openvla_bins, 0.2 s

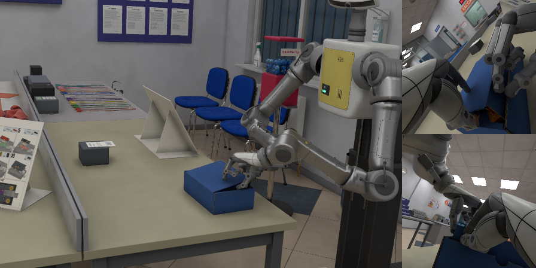R 170 152 1736, -36 65 -67, -39 -76 -52, 0, tips 17 41 134, 18 58 135, 7 47 80, -10 44 71. L 107 163 1690, -42 84 34, 76 53 -38, 25, tips 14 -22 131, 15 -81 135, 7 -47 80, -11 -43 71. Base. Camera 667, 5 -97 -25

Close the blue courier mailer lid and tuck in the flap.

128 128 128 128 128 128 6 128 128 128 128 129 128 128 128 128 128 128 128 128 128 128 128 128 128 96 128 128 128 128 127 128 128 128 128 128 128 128 128 128 128
